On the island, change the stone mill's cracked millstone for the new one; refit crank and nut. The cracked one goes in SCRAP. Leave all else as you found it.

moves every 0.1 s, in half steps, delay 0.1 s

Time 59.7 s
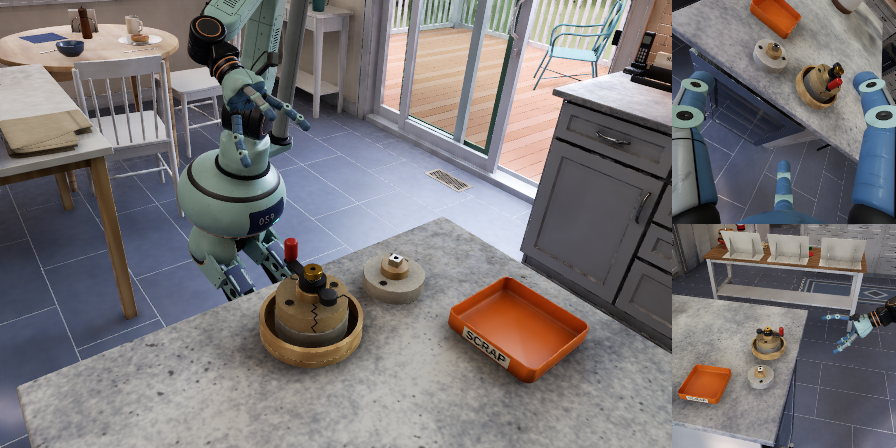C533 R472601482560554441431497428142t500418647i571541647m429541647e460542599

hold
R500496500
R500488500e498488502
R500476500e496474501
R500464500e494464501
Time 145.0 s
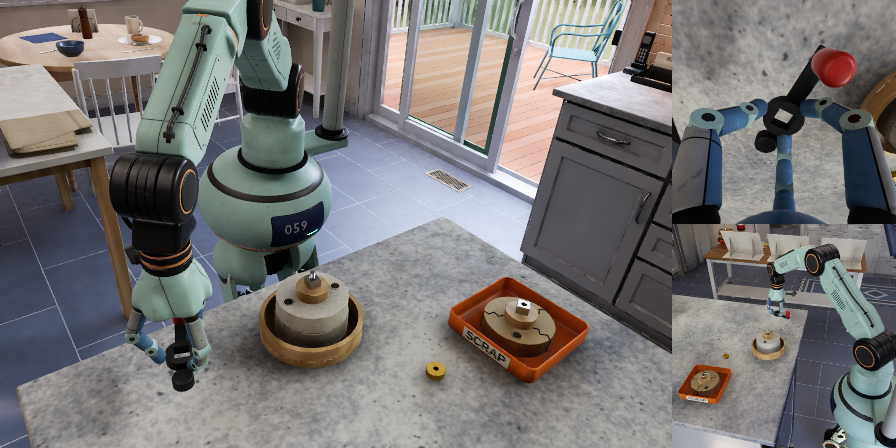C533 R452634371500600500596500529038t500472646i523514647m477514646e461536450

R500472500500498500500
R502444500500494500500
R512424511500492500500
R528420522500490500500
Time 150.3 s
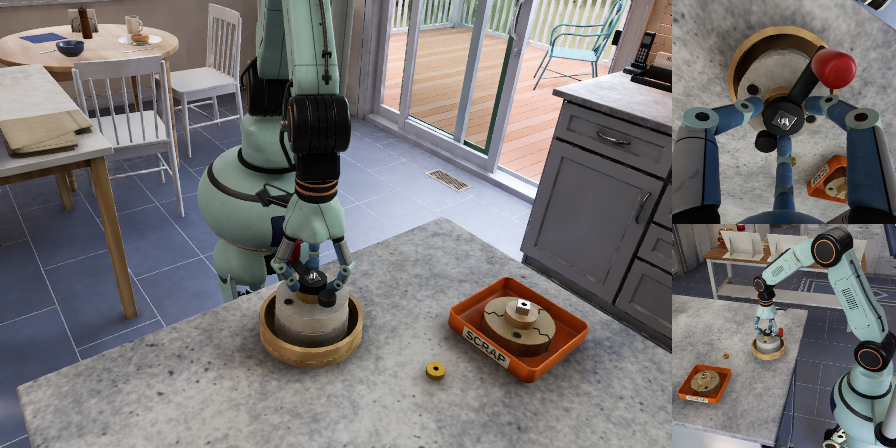C533 R495626404500600500585500552049t500467646i528516647m472517647e480514475

R500456502496492499500t500504500i497498500m503498500
R502438500493484496500t500503500i495497499m505497499
R509424498491474496500t500503500i497498500m503498500
R535442489489470496500t500504499i494497498m505497498
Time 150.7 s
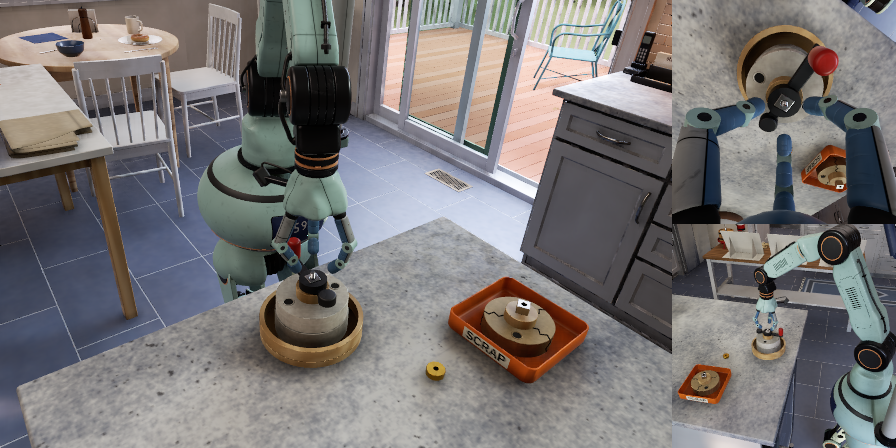C533 R495616405501600497582501558045t500470646i526515647m474515646e479510481

R561470479487468495500t500499500i499500500m499500500
R581496471487468495500t500500501i501501500
R592508467486470497500t500499501m498501501
R596514468484470497500
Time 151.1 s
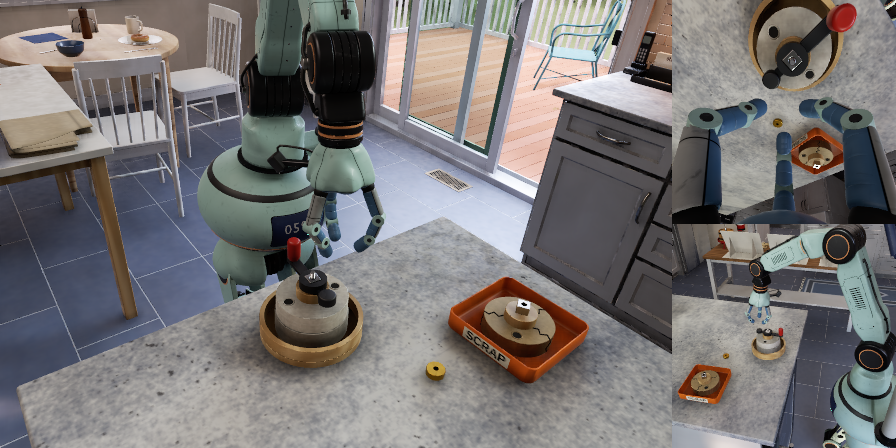C533 R507608400506599488566505575040t500471646i523514646m476514646e481509484

R594516468484470497500
R590520469484470499500
R585528472482470498500
R570544477482468498500
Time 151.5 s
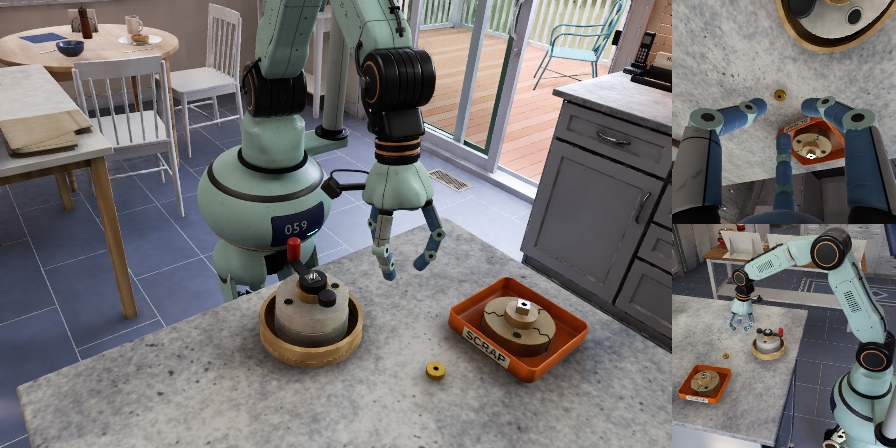C533 R525610394510598481550512586042t500471647i525515646m475514646e489514478

R553560482482468500500
R531580490482470500500
R513590496482472500500
R502582500484476501500
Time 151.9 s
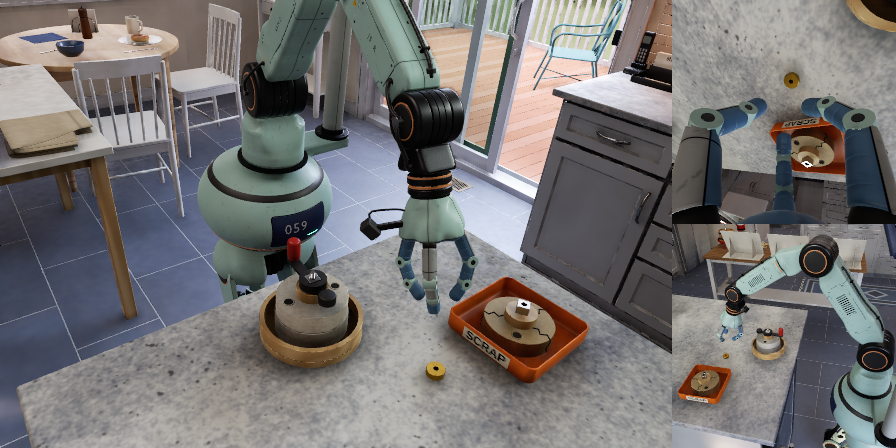C533 R540623389516594470526525593042t500471647i525515646m475514646e495519473

R498564502487482502500
R498536502
hold
R500500502500500500500
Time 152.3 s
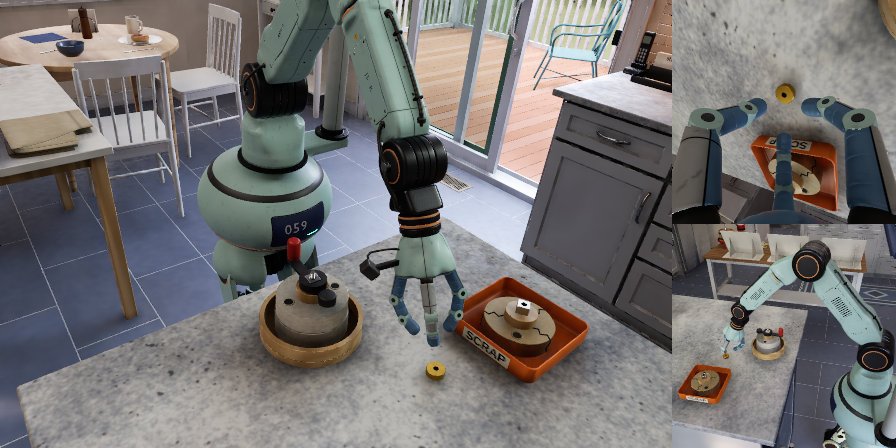C533 R540637389519591464513534593042t500471647i525515646m475515646e497523470

hold
R500502500
R501504494507500505500
R504508489516500509500
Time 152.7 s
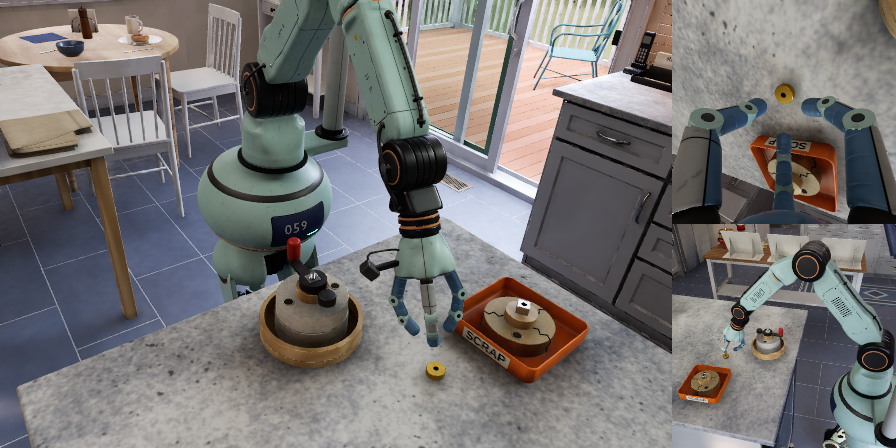C533 R540637389519592465512533594042t500471647i525515646m475515646e497523470

R510514482526500513500
R511518478531500516500
R511520478533500517500
R510520480531500516500
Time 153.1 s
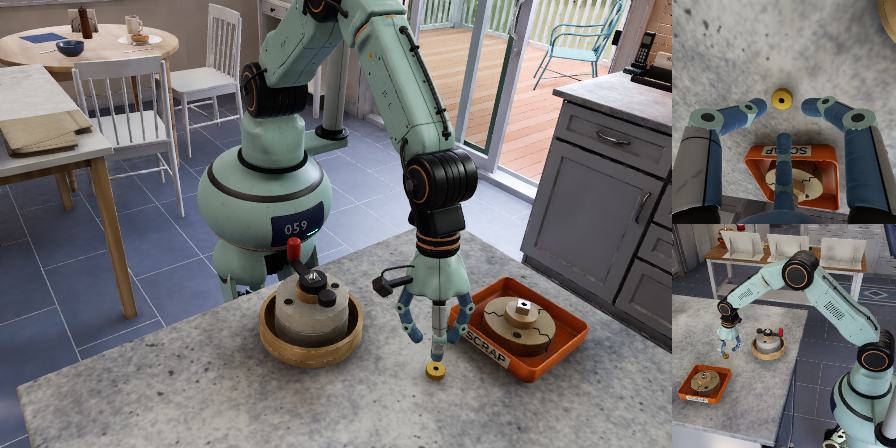C533 R542641386509598484510515598042t500471647i525515646m475515646e501531462

R507522485524500513500
R506524491515500507500
R503528496507500504500
R500532500
